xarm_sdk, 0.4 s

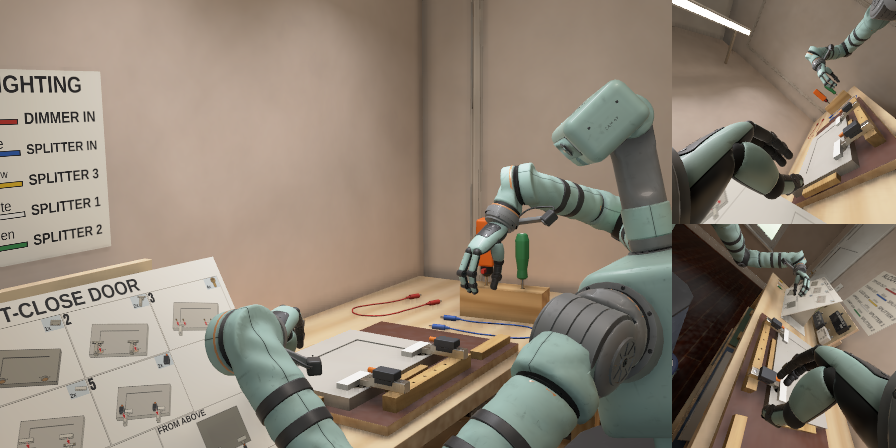R 417 -154 161, 1 1 -100, 37 93 1, 36, tips 12 15 104, 18 63 105, 4 64 105. L 479 306 146, 29 -57 -77, -34 69 -64, 22, tips 13 -22 104, 18 -56 105, 4 -57 106. Base. Camera -233 1136 490, 60 -79 -15, -80 -60 -2
right.set_servo_cartesian([416.5, -153.5, 160.8, 179.5, 0.4, 158.1])
right.set_gripper_position(380)
right.move_thumb(12.2, 14.9, 104.2)
right.move_index(18.0, 63.4, 105.3)
right.move_middle(4.0, 63.7, 105.0)
left.set_servo_cartesian([479.0, 306.4, 146.4, -140.2, 0.3, -153.4])
left.set_gripper_position(227)
left.move_thumb(12.9, -22.3, 104.5)
left.move_index(17.7, -56.2, 104.9)
left.move_middle(3.5, -56.5, 105.6)
base.move(0.0, 0.0, 0.0)

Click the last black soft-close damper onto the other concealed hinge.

right.set_servo_cartesian([406.9, -174.1, 170.9, 179.9, 0.0, 151.8])
right.set_gripper_position(385)
right.move_thumb(12.3, 15.0, 104.2)
right.move_index(18.0, 64.1, 105.3)
left.set_servo_cartesian([479.6, 306.6, 146.4, -140.2, 0.2, -153.4])
left.move_thumb(13.0, -22.0, 104.5)
left.move_index(17.8, -56.4, 104.9)
left.move_middle(3.5, -56.6, 105.9)
base.move(0.1, -0.2, 0.0)
